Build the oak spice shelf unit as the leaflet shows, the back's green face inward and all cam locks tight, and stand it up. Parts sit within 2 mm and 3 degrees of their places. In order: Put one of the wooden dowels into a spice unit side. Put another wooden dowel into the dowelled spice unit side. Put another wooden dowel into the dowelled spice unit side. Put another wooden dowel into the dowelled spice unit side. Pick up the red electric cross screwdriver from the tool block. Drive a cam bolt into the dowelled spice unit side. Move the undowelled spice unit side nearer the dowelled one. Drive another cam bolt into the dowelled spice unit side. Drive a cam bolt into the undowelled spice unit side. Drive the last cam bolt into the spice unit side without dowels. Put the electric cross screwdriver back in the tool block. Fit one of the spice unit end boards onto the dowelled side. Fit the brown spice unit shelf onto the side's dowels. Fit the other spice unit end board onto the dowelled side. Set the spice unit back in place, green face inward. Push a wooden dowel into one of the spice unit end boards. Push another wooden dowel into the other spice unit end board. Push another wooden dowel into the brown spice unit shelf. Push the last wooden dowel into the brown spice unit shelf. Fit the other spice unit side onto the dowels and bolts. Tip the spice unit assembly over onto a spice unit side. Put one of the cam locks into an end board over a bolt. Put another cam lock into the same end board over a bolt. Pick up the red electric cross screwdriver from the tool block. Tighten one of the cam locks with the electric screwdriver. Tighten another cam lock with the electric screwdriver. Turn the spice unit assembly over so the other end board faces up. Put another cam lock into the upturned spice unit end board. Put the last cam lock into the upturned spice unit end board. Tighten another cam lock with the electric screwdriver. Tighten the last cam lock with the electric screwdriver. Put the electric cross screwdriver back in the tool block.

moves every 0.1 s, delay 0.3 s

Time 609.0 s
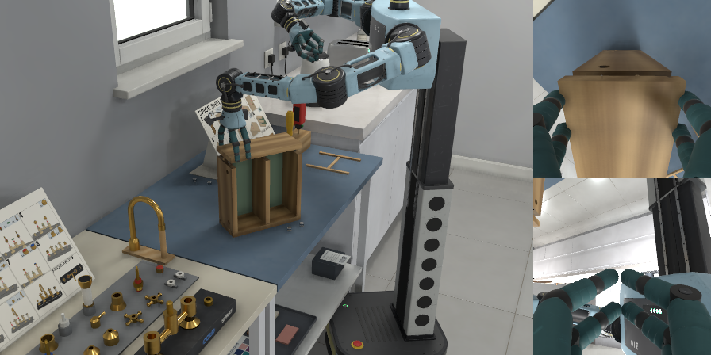C525 R542641795553555435578497562000t519491629i519504627m481506628r481493628e569613883 L474691704503600502453500588104t519559631i519440632m481440632r481560632e545632675

Rt500507496i500488493m500487492r500514492
Rt500501500i500497499m500496498r500505498
Rt500496502i500505502m500504502r500497502
Rt500496502i500506502r500496502
Ri500504502r500497501
Rt500507497i500491496m500490495r500510495
Rt500519490i500475484m500474483r500526483
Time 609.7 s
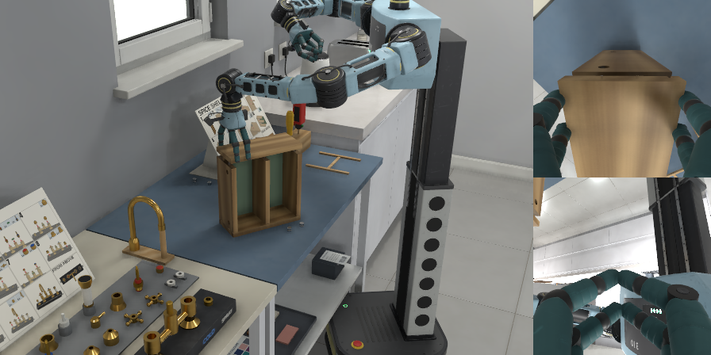C525 R542641795553555435578497562000t519491629i519504627m481506628r481493628e569613883 L474692704503600502453500588104t519559631i519440632m481440632r481560632e545632675

Rt500527483i500465472m500465471r500535471
Rt500520488i500472479m500471478r500529478
Rt500514493i500481487m500479486r500521486 L502501499
Rt500507497i500489494m500488493r500512493 L502505499
Rt500501500i500498499m500497498r500503498 L502507499
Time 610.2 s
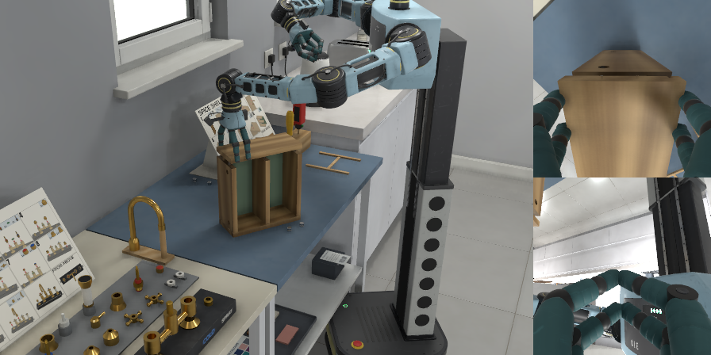C525 R542641795553555435578497562000t519493628i519502626m481504627r481494627e569613883 L474692704503600502453500588104t519559631i519440632m481440632r481560632e545632675

Rt500496502i500506503m500504502r500496502 L502508499
Ri500505502 L501505499
hold
Rt500509496i500488493m500487493r500513493
Rt500521488i500472481m500472480r500529481
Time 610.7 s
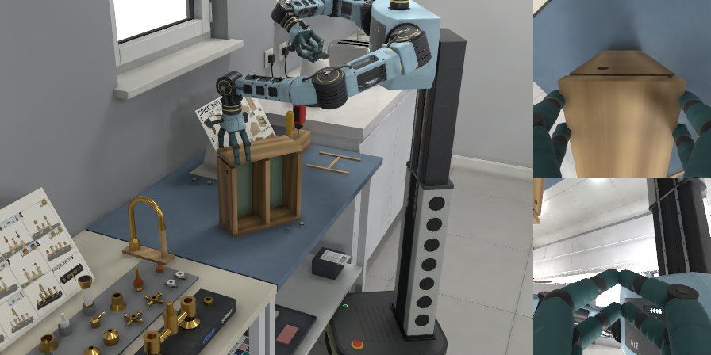C525 R542641795553555435578497562000t519491629i519504627m481506628r481493628e569613883 L474694704503600502453500588104t519559631i519440632m481440632r481560632e545633676

Rt500526483i500466472m500466471r500534472
Rt500519489i500474481m500473480r500527480
Rt500512493i500482488m500481487r500519487
Rt500506497i500491495m500490494r500510494
Rt500500501i500500501m500499499r500501499
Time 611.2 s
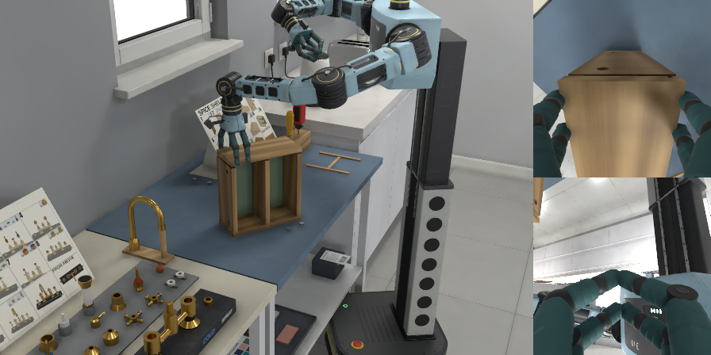C525 R542641795553555435578497562000t519492628i519502626m481505627r481494627e569613883 L474694704503600501453500588104t519559631i519440632m481440632r481560632e544633676

Rt500496502i500506503m500504502r500496502
Ri500505502
hold
Rt500509495i500488493m500487493r500513493
Rt500521488i500472480m500471480r500528481
Rt500526483i500466472m500466471r500534472
Rt500519489i500474481m500473480r500527480
Rt500513494i500482489m500481488r500519488
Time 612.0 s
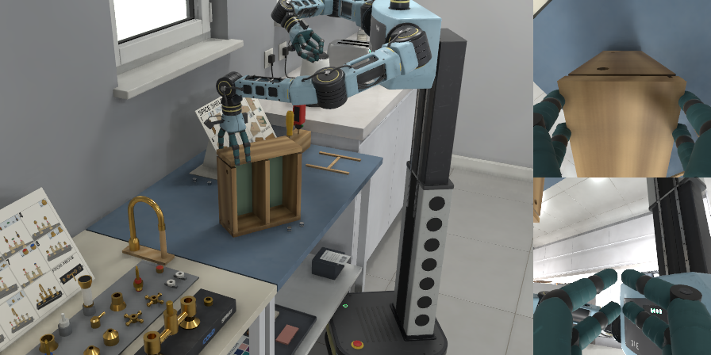C525 R542641795553555435578497562000t519490629i519505628m481507628r481492628e569613883 L474694704503600501453500588104t519559631i519440632m481440632r481560632e544633676

Rt500506497i500491495m500490494r500510494
Rt500500501i500500501m500499500r500501500
Rt500496502i500505502m500504502r500496502
Ri500505502m500504502
hold
Rt500511494i500485491m500484491r500516491
Rt500523486i500470478m500469477r500531478
Rt500525484i500467473m500466472r500534473
Rt500517490i500476483m500474481r500525482
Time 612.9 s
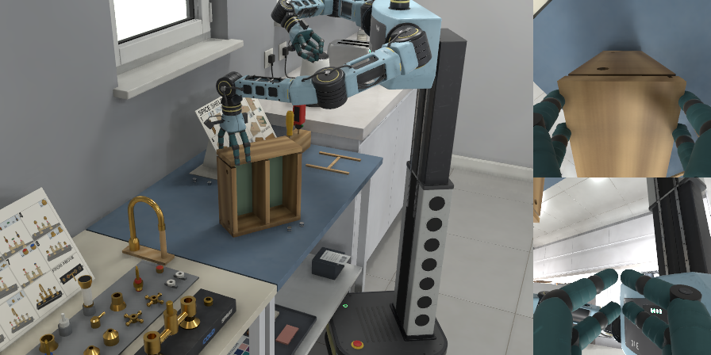C525 R542641795553555435578497562002t519488630i519507628m481508629r481491629e569613883 L474694704503600501453500588104t519559631i519440632m481440632r481560632e544633676

Rt500511495i500485491m500483489r500517490
Rt500504498i500493496m500491495r500508495
Rt500498502i500502502m500501501r500499501
Rt500496502i500506503m500504502r500496502
hold
Rt500499500i500502500m500501500r500499500
Rt500512494i500483490m500482490r500518490
Rt500523486i500469476m500468476r500532477
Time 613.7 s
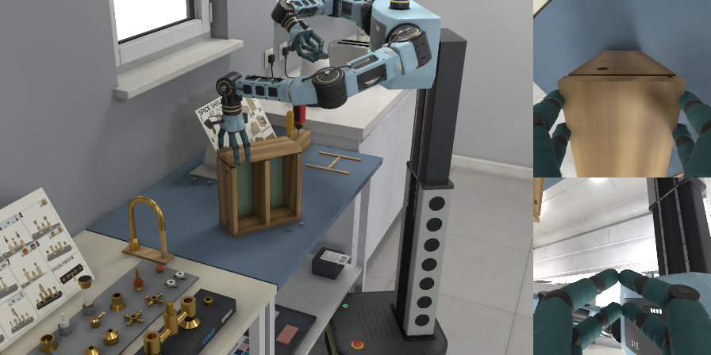C525 R542641795553555435578497562000t519489630i519505628m481507629r481492628e569613883 L474694704503600501453500588104t519559631i519440632m481440632r481560632e544633676

Rt500524485i500468474m500467473r500533474
Rt500516491i500477484m500475482r500524483
Rt500510495i500486491m500483489r500516490
Rt500504499i500495497m500492496r500507496
Rt500497502i500504502m500502501r500498501
Rt500496502i500506503m500504502r500496502
hold
Rt500505498i500494497m500493496r500506497
Rt500517491i500476485m500476484r500523485
